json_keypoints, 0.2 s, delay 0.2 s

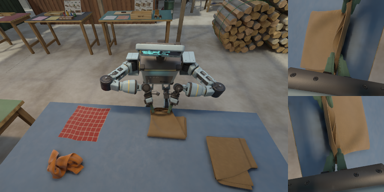R 458 -52 857, 52 31 -79, 83 0 55, 7. L 461 79 858, 54 -30 -78, -82 1 -57, 10. Base. Camera 1133 -52 1736, -69 -7 -72, -6 100 -4
{"right": {"points": [395.3, -89.2, 951.8, 446.9, -52.1, 849.1, 469.5, -52.1, 864.0]}, "left": {"points": [395.7, 115.2, 952.4, 448.4, 78.7, 849.9, 473.0, 78.5, 867.0]}, "base": [0.0, 0.0, 0.000]}

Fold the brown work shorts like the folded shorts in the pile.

{"right": {"points": [375.3, -89.7, 923.5, 434.4, -52.0, 825.1, 455.5, -52.1, 841.4]}, "left": {"points": [376.9, 115.3, 925.0, 438.8, 78.1, 828.3, 458.3, 78.0, 844.1]}, "base": [0.3, 0.0, 0.000]}
